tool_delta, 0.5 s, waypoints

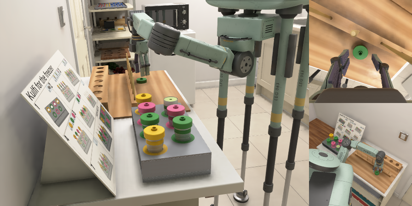R -82 371 1340, 1 100 0, -55 0 84, 63. Base. Camera 1296, -2 37 93, 100 4 0

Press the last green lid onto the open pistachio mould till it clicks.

R501499534500500499477 B500500500
